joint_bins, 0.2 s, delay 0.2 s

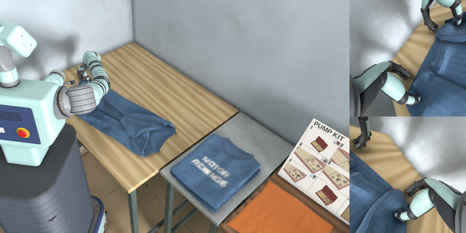R joints 65 11 -35 41 78 -67 -15, 624 -11 24, -2 -4 -100, 54 84 -5, 48, tips 13 9 105, 18 70 105, 3 70 105. L joints 32 4 -35 97 37 -142 132, 466 79 21, -2 -2 -100, -74 -67 3, 48, tips 12 -9 104, 18 -69 105, 4 -70 105. Torso joints 259. Base. Camera -789 -654 1174, 72 5 -69, 12 -99 5

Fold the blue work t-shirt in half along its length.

128 127 128 126 128 129 127 152 128 128 128 128 128 128 128 128 128 128 129 127 127 127 130 128 152 128 128 128 128 128 128 128 128 128 128 128 128 128
